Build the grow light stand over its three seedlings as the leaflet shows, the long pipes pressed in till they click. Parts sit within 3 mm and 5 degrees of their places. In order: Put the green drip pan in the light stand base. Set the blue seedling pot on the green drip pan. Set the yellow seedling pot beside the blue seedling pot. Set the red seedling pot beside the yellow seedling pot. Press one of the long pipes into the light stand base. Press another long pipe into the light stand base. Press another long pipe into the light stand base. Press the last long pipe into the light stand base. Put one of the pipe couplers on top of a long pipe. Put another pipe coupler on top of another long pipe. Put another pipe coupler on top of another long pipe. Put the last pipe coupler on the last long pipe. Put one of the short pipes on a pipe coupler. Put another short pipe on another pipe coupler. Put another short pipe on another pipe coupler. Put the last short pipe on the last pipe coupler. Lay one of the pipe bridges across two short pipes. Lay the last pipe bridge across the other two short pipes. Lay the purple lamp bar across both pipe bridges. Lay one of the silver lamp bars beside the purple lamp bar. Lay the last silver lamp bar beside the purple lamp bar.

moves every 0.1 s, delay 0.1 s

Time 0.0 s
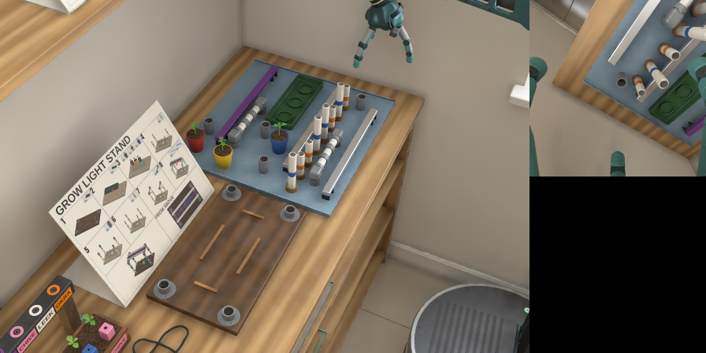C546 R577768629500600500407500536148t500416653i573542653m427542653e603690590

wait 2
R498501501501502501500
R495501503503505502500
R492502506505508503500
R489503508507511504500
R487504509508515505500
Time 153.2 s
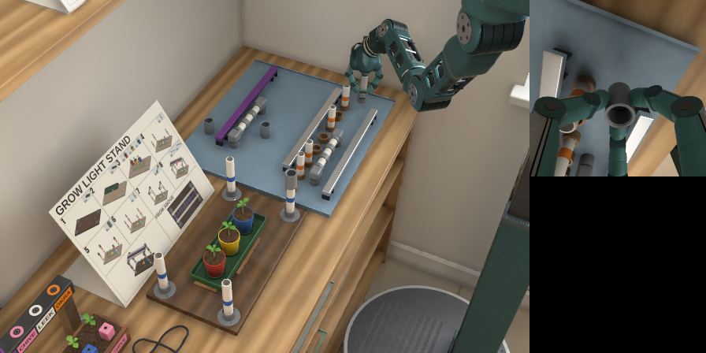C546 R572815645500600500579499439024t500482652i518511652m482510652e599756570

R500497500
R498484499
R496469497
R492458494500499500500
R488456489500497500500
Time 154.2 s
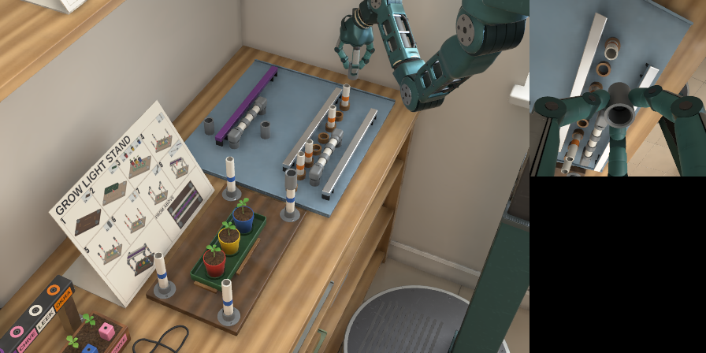C546 R560784635500600500584500446024t500482652i518511652m482510652e594756570

R466470470500492500500
R465473468499492500500
R464476466499492500500
R463479465500491500500
R462482464500490500500
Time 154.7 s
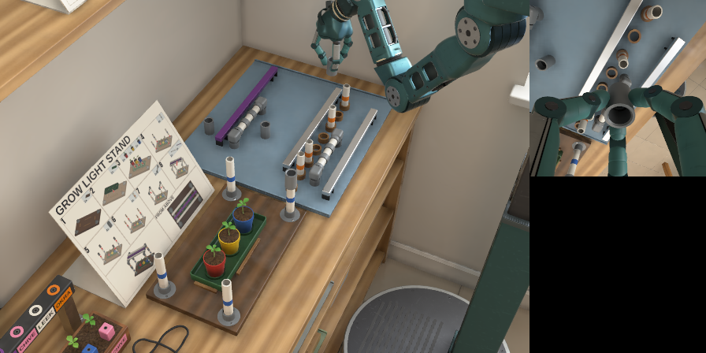C546 R542770619501600500591500458024t500482652i518511652m482510652e585754568

R462484463499490500500
R462487463499490500500
R461490463500490500500
R461493462500490500500
R461495462500490500500
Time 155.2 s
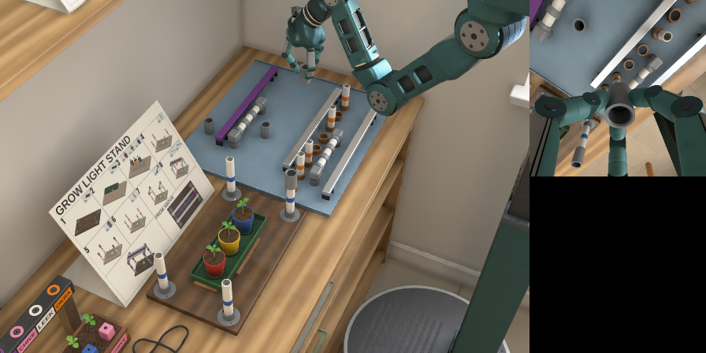C546 R522763600501600501597499475024t500482652i518511652m482510652e573752563

R461497462499490501500
R461499461499490501500
R461502462500490500500
R461505462500490500500
R462507461500491501500
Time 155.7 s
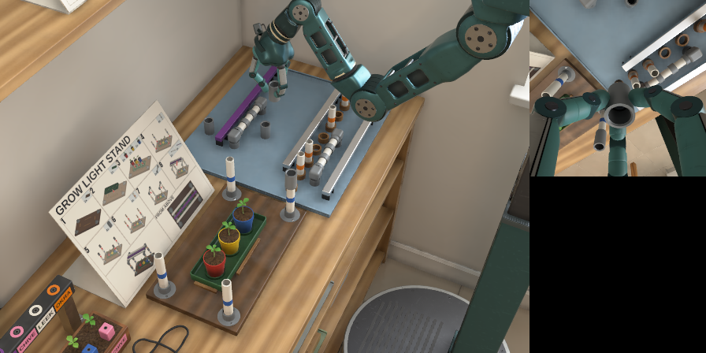C546 R502762580501600501600499493024t500482652i518511652m482510652e562749555

R463509461500491501500
R465512461500492501500
R466516462500492501500
R468518463500493501500
R472522467500494501500
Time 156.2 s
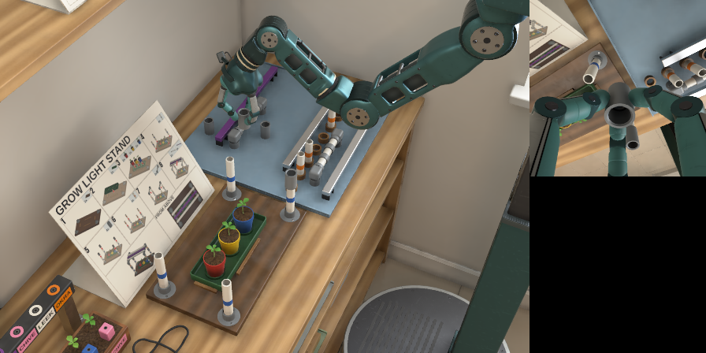C546 R484769560501600501600499508024t500482652i518511652m482510652e554747545

R476526471500494501500
R483530479
R490529487500497500500
R496519494
R499507498
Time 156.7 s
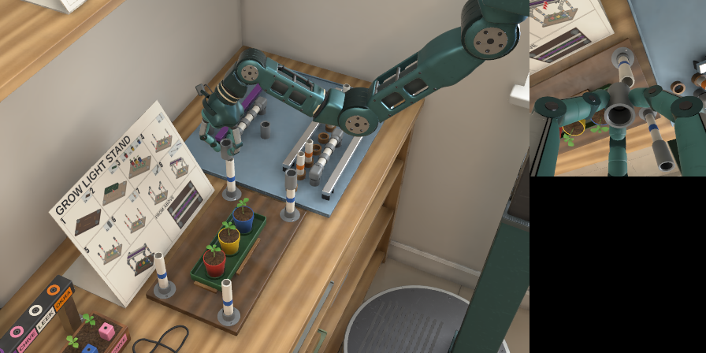C546 R474782549501600501599499516024t500482652i518511652m482510652e552746539

hold
R501500501
hold
hold
R500500501
R501502502499500501500
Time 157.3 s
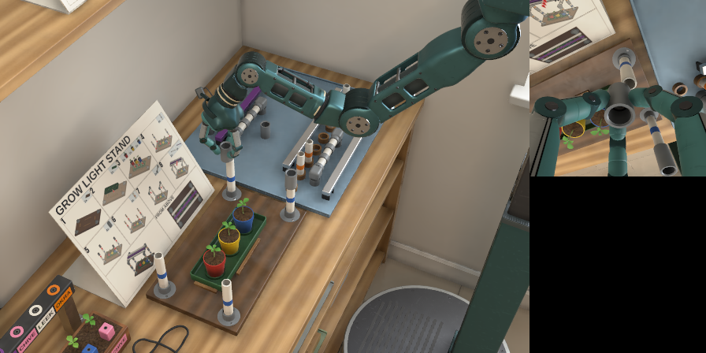C546 R474783549500600501599499516024t500482652i518511652m482510652e552747539

R502503504
R503503505i487493494m513494494
R502502504m513494494
R502503504m514494494
R502503504m514494494
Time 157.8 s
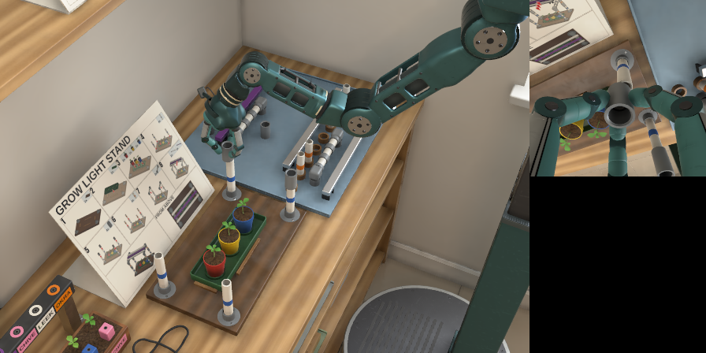C546 R475784550500600500599500516024t500482652i518511652m482510652e554748539

R502503504i487493494m514494494
R502503503i487493494m514494494
R501504502i487493494m514494494
R500505501i487493494m514494494
R500506500i487493494m514494494
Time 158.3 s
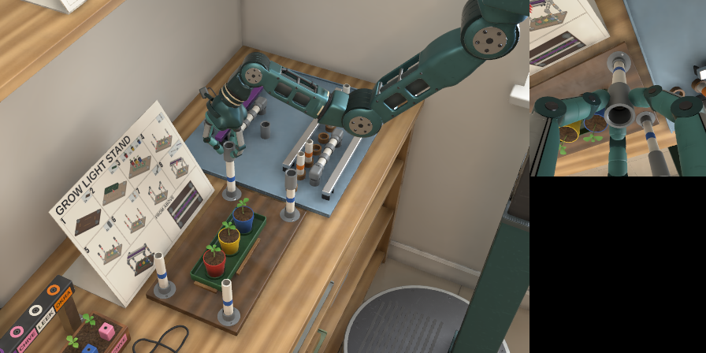C546 R476786552500600500599500516024t500482652i519511652m482510652e555748540

R500506500i487493494m514494494
R500506500i487493494m514494494
R500505500i487493494m514494494
R500505500i487493494m514494494
R500505500i487493494m514494494
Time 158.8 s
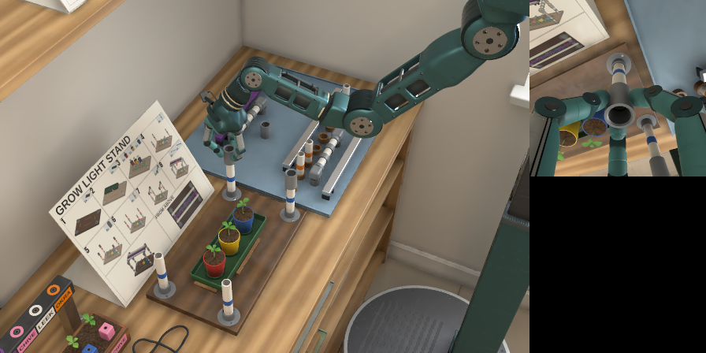C546 R476789552500600500599500516024t500482652i518511652m482510652e555749540

R500506500i487493494m514494493
R500506500i487493494m514494493
R500505500i487493494m514494493
R500504500i487493494m514494494
Ri487493494m514494494
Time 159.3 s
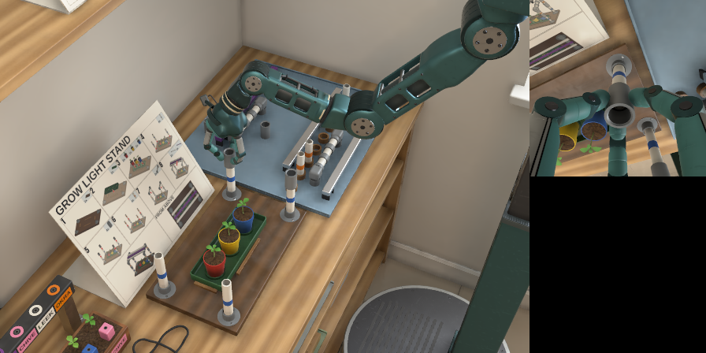C546 R476792552500600500599500516024t500482652i519511652m482510652e556749540

Ri487493494m514494494
Ri487493494m514494494
Ri487493494m514494494
Rt500505498i493496497m507497497
Rt500499500i499500500m501500500
Ri501500500m499500500
Rt500499500i501501500m499501500
Rt500498500i502501500m498501500
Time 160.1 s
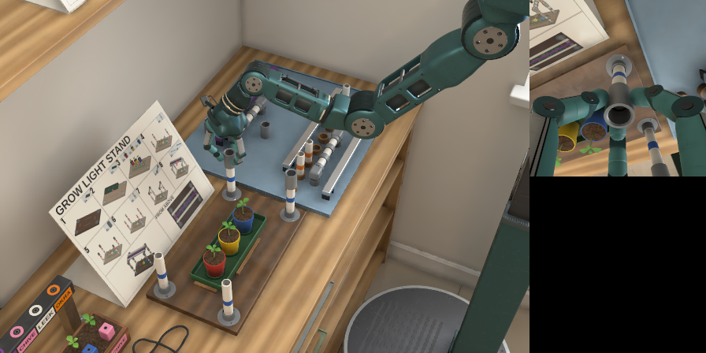C546 R476792552499600500599501516027t500480652i520511652m481511652e556749540

Rt500497500i502501500m498501500
Rt500491500i507504500m494504500
R500500500499500500500i505503500m495503500
Ri503502500
hold
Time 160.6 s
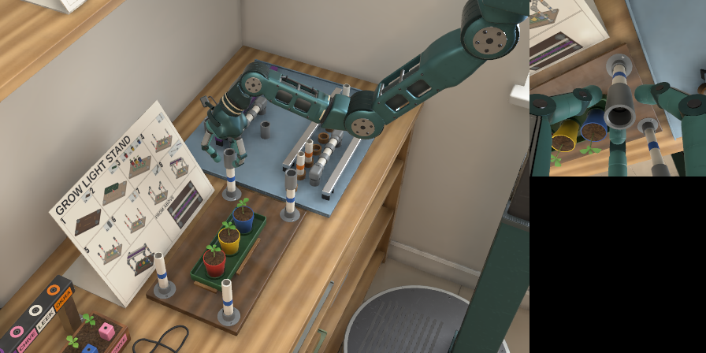C546 R476793552500600500599500516041t500472652i525515652m476514652e556749540

R500494500
R500483500
R500474506501500501500
R501470516
R504471529
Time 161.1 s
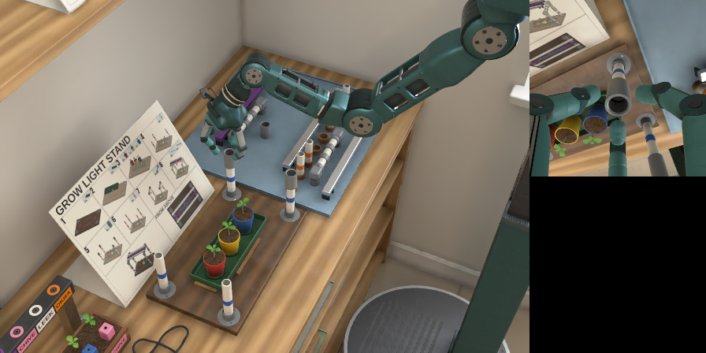C546 R476785554499600500599501516042t500471652i526515652m475515652e555748541

R506474541499499500500
R509478550499498499500
R512481553
R515483553500499500500
R517484551500499500500
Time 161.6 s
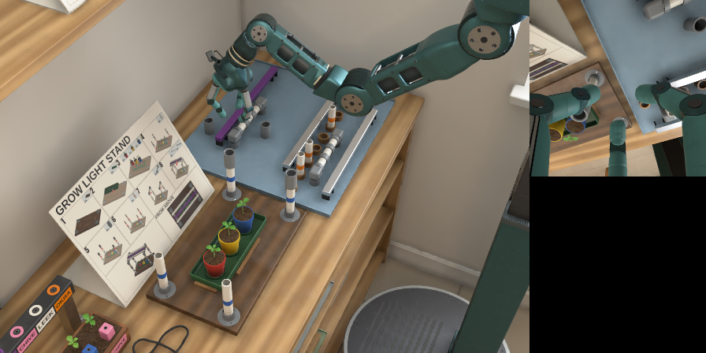C546 R480773576499600499598501518042t500471652i526515652m475515652e553743552

R520485550500498500500
R522486549
R523489548500499499500
R524491545500499499500
R523495540
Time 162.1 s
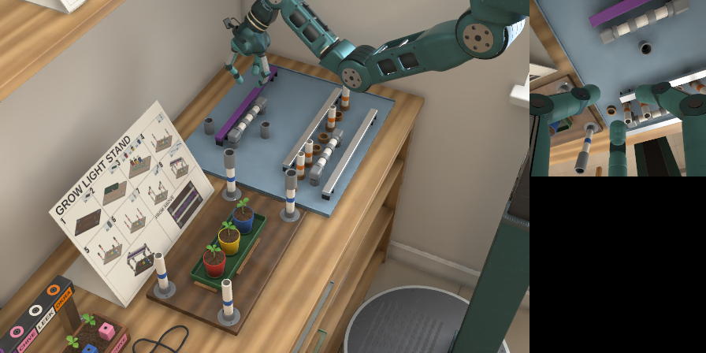C546 R491766602499600499598501520042t500471652i526515652m475515652e555737567

R522500533500499500500
R516502523
R508502510
hold
hold
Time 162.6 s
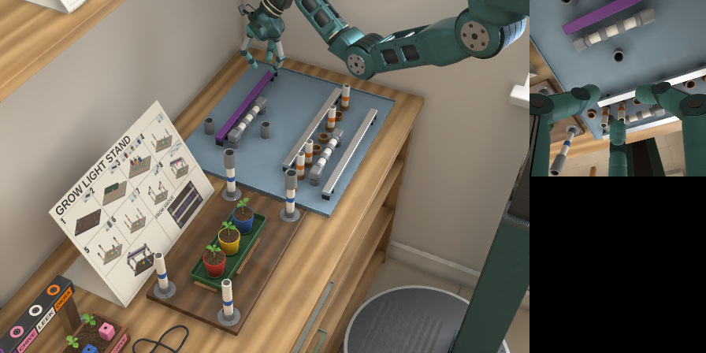C546 R499766614499600499598501521042t500471652i526515652m475515652e560734575

hold
R500500500
R500501500
R500505500e500506500
R500512500e500512500
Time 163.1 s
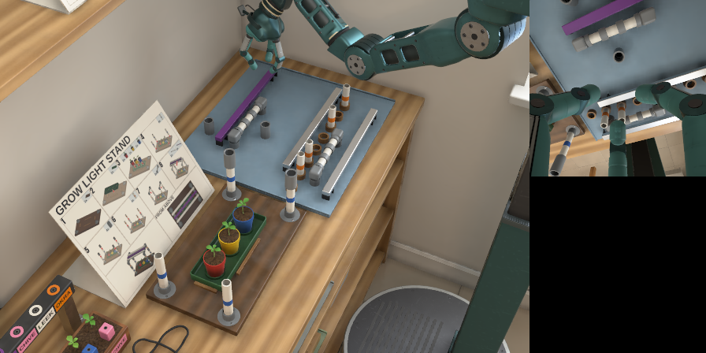C546 R499766614499600499598501521042t500471652i526515652m475515652e560734575

R500518500e500519500
R500523500e500522500
R500527500e501525499
R500528500e501525499
R500525500e500524499
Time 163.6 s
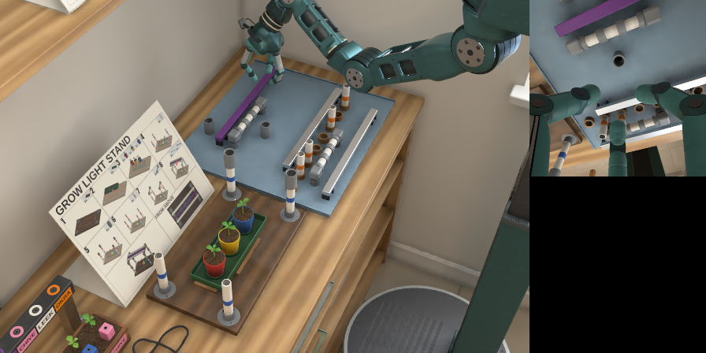C546 R499778614499600499598501521042t500471652i526515652m475515652e560744575

R500524500e500523499
R500521500e500522500
R500521500e500522500
R500521500e500522500
R500522500e500522500
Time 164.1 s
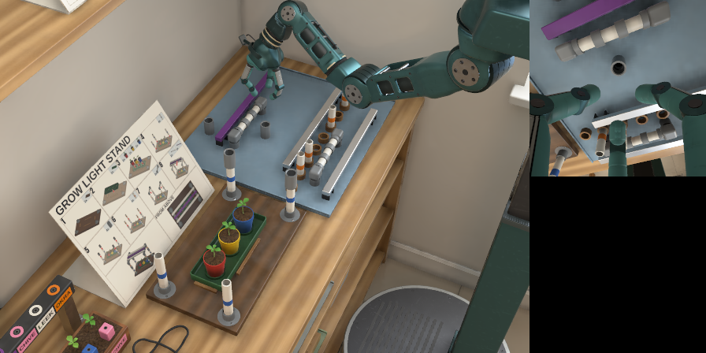C546 R499790614499600499598501521042t500471652i526515652m475515652e560756575

R500522500e500522500
R500521500e500522500
R500521500e500522500
R500521500e500522500
R500523500e500522500
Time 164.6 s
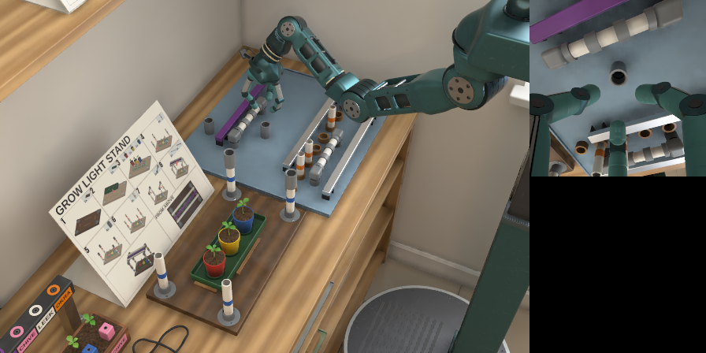C546 R499801614499600499598501521042t500471652i526515652m475515652e560767575

R500522500e500522500
R500519500e499521500
R500514500e498519501
R500508500e499512501
hold
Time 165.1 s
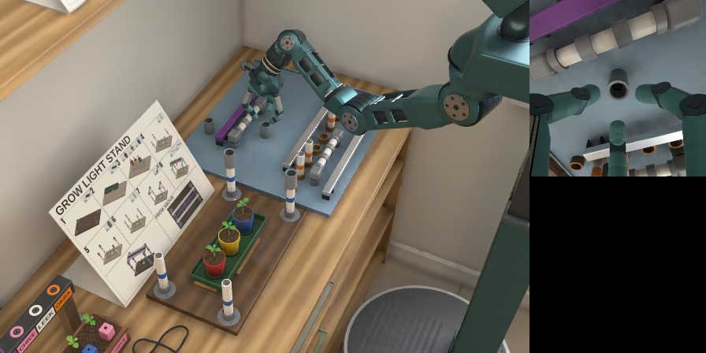C546 R499811614499600499598501521042t500471652i526515652m475515652e560778575

hold
hold
hold
hold
R500502500501499499500
hold
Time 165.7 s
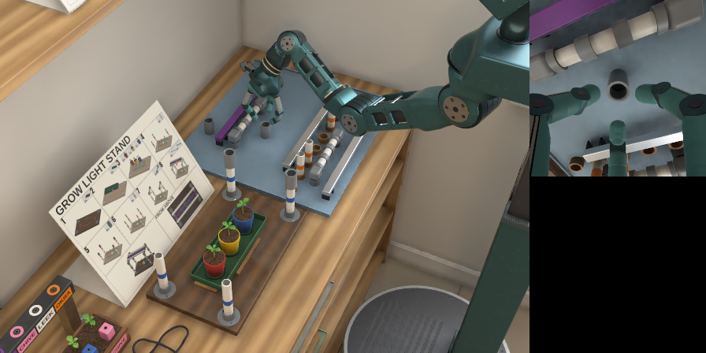C546 R499811614499600499598501521042t500471652i526515652m475515652e560779575

R500501499
hold
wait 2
R499506500
R499513500
R500517500
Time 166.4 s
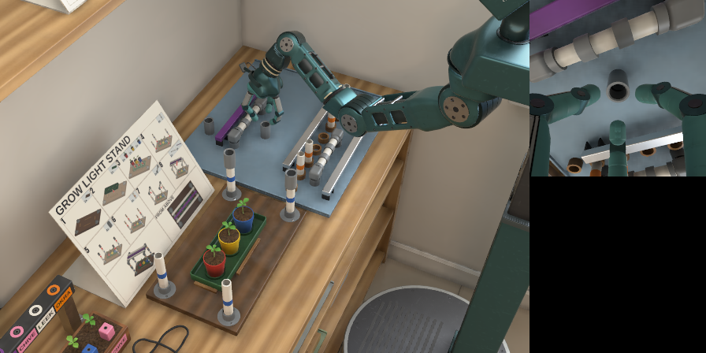C546 R499812614500600500598500522042t500471652i526515652m475515652e560779575

R500516500
R500514501
R500513500
R500512500
R500509500
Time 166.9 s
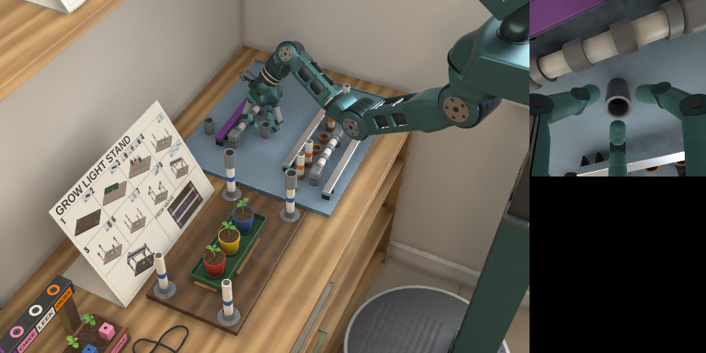C546 R499820614500600500598500522042t500471652i526515652m475515652e561782574

R500505500
hold
hold
Rt500503500i498499500m502499500
Rt500505500i496498500m504498500
Rt500505500
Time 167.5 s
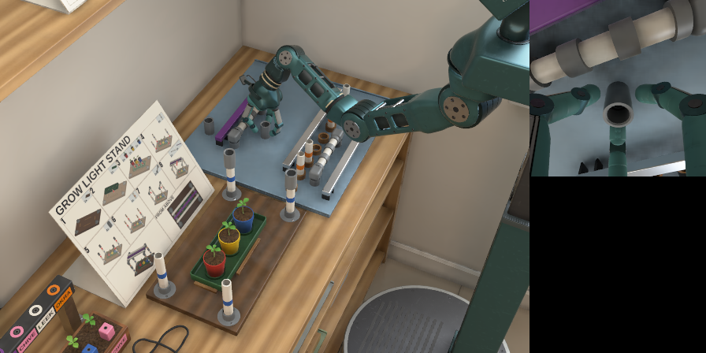C546 R499822614500600500598500522042t500471652i525515652m475514652e561782573

Rt500505500i496498500m504498500
Rt500505500i496498500m504498500
Rt500505500m504498500
Rt500505500i496498500m504498500
Rt500503500i496498500m504498500
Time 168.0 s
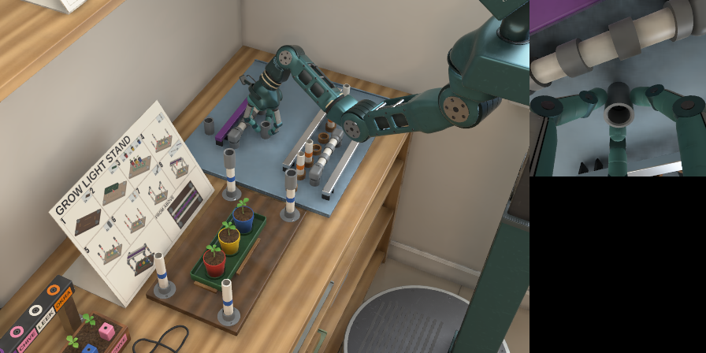C546 R499822614500600500598500522028t500479653i520512652m480511652e561782573

Rt500503499i497498499m503498499
Rt500506497i492495496m509495496
Rt500511495i487493493m513492493
Rt500511495i487492493m514492493
R500499500
R500495500
